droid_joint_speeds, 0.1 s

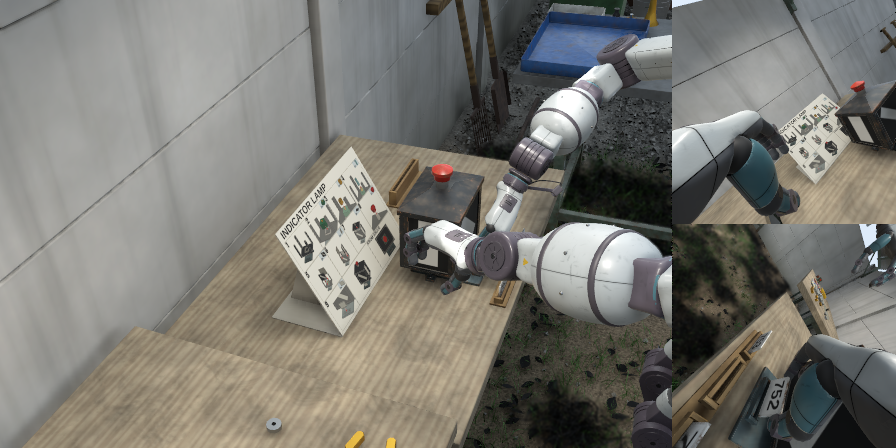R joints 69 49 -90 119 40 -36 -15, 542 -29 835, 44 1 -90, 1 100 2, 41, tips 22 16 153, 22 100 155, 9 56 78. L joints 62 103 -67 130 60 -8 26, 530 411 1092, 37 -18 -91, -82 39 -41, 62, tips 21 -17 153, 33 -99 155, 9 -100 155. Torso joints 532. Base. Camera 170 1526 2029, 37 -73 -57, -91 -41 -6

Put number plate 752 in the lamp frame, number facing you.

[-0.03, 0.00, 0.00, -0.03, -0.03, 0.03, 0.00, 0.79, 0.000, 0.000, 0.000, 0.000, 0.000, 0.000, 0.000, 0.000, 0.000, 0.00, 0.00, 0.00, 0.00, 0.00, 0.00, 0.00, 0.47, 0.000, 0.000, 0.000, 0.000, 0.000, 0.000, 0.000, 0.000, 0.000, 0.000, 0.000, 0.000, 0.00]
